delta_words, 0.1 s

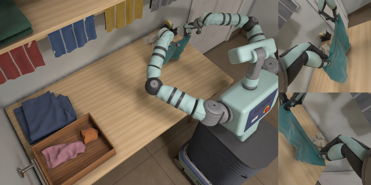R 321 1033 1149, 0 100 1, -77 0 63, 0, tips 13 35 105, 18 42 106, 3 39 105. L 179 1034 1041, 0 100 0, -14 0 -99, 0, tips 14 -36 105, 18 -44 106, 3 -40 105. Base. Camera 2052, 1 83 56, 100 -2 0

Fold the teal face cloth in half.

R right 11 down 17 near 11 cw 1t505534479i496475486m502489492 L right 7 down 17 near 13 tipaway 0t504466479i496526486m501511494 B500500500
